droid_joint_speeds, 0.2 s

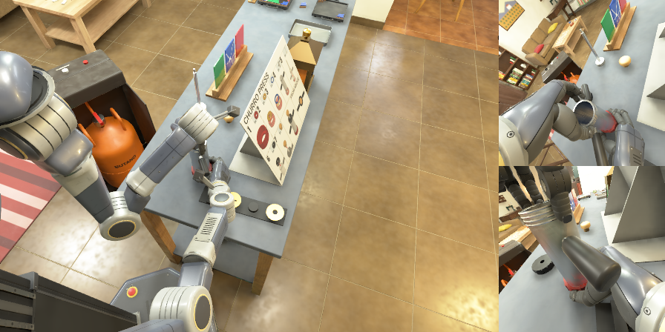R joints -39 40 -38 27 106 -24 -30, 351 340 19, -48 61 -63, 77 64 4, 60, tips 15 12 124, 23 87 127, 6 86 125, -10 43 56, -22 42 51. L joints -40 14 51 113 -53 -111 66, 349 350 165, 2 0 -100, 19 -98 0, 63, tips 15 -8 124, 24 -85 126, 6 -85 125, -10 -40 66, -21 -39 60. Torso joints 712. Base. Camera 309 -202 874, 19 50 -84, 95 -31 3

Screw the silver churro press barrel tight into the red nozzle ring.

[-0.01, 0.00, 0.02, -0.02, 0.02, 0.00, -0.03, 0.54, 0.000, 0.000, 0.000, 0.000, 0.000, 0.000, 0.000, 0.000, 0.000, 0.000, 0.000, 0.000, 0.000, 0.000, 0.000, -0.09, 1.01, 0.73, -0.62, -1.07, -0.09, 0.72, 0.35, 0.000, 0.000, 0.000, 0.000, 0.000, 0.000, 0.000, 0.000, 0.000, 0.000, 0.000, 0.000, 0.000, 0.000, 0.000, 0.003, 0.000, 0.000, 0.00]
